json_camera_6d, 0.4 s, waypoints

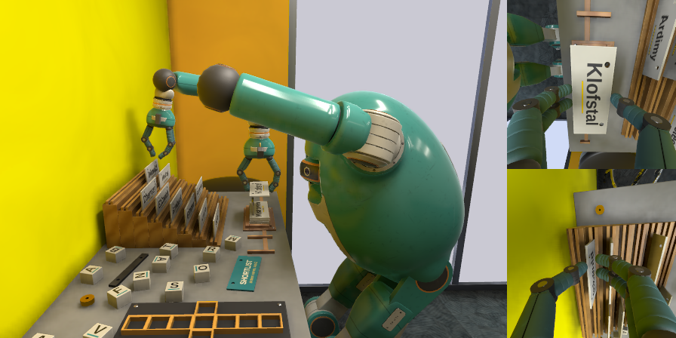R -315 -53 1169, -16 96 24, 99 15 5, 11, tips 0 -15 145, 12 14 146, -12 14 147. L 17 51 1060, 1 97 23, -100 0 2, 55, tips 0 36 146, 12 -35 147, -12 -36 146. Base. Camera 414, -1 -97 -24
{"right": {"position": [-0.315, -0.053, 1.169], "rotation": [-0.010, -0.245, 0.969, 0.987, 0.153, 0.049], "gripper": 0.011, "thumb": [0.000, -0.015, 0.145], "index": [0.012, 0.014, 0.146], "middle": [-0.012, 0.014, 0.147]}, "left": {"position": [0.017, 0.051, 1.060], "rotation": [-0.016, 0.233, -0.972, -1.000, 0.002, 0.017], "gripper": 0.055, "thumb": [0.000, 0.036, 0.146], "index": [0.012, -0.035, 0.147], "middle": [-0.012, -0.036, 0.146]}, "base": [0.000, 0.000, 0.000]}

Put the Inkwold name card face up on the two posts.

{"right": {"position": [-0.318, -0.048, 1.170], "rotation": [-0.009, -0.245, 0.970, 0.987, 0.152, 0.048], "gripper": 0.011, "thumb": [0.000, -0.015, 0.145], "index": [0.012, 0.013, 0.146], "middle": [-0.012, 0.013, 0.147]}, "left": {"position": [0.016, 0.054, 1.062], "rotation": [-0.016, 0.234, -0.972, -1.000, 0.000, 0.016], "gripper": 0.053, "thumb": [0.000, 0.035, 0.145], "index": [0.012, -0.033, 0.147], "middle": [-0.012, -0.035, 0.146]}, "base": [-0.001, -0.001, 0.001]}
